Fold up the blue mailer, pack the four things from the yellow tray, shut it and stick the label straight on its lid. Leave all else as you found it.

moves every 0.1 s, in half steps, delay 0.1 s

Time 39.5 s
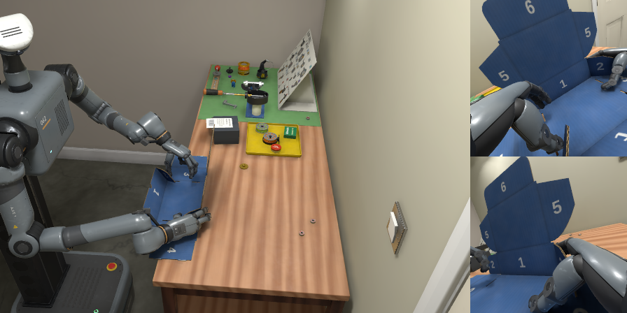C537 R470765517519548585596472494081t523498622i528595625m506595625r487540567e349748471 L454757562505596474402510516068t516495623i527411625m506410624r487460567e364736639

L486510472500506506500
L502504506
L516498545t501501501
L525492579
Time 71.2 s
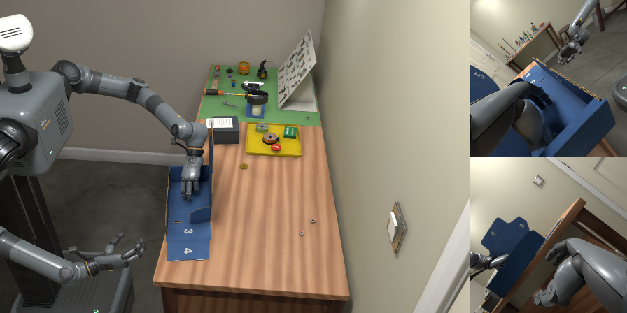C537 R417781501544493590590497456065t517506624i527587625m506587624r487540566e302739483 L463767552502600499510501600062t517493623i527414625m506414625r487459566e405709636

R501500501500500500500
R503500500
R510490484493498501500t500502500i500499500e498494467
R520470456480492502500t501510500i500496500m500496500r500500499e497488428
R527456436472488501500t500503500i500498500m500498501r500500501e501482411 Lt508500501
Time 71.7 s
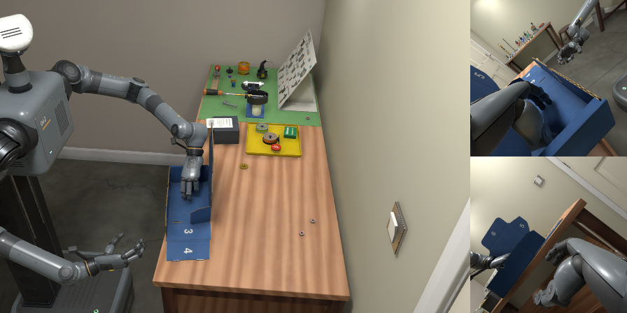C537 R417780499543495590590496457064t517506624i527587625m506587624r487540566e302739481 L463767552502600499510501600062t517493623i527414625m506414625r487459566e405709636

R530454431470488502500t500507500i500496500m500496500r500501500
R530452431470488502500t500498500i500499500m500499500r500500501
R530452434470486500500m500499500
R535450440469486501500t500497500 Lt508499501
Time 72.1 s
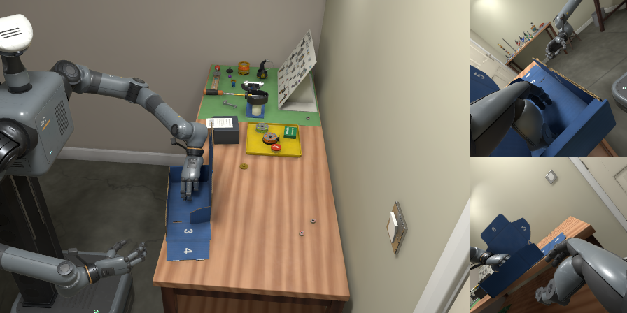C537 R423769483533518593594487469055t517512624i527583625m506584624r487541567e304732457 L463767552502600499510501600063t517493623i527414625m506414625r487459566e405709636

R541448450467486502500
R551444461466486501500
R559442470466486501500e553450415
R559446482466486501500e559446421
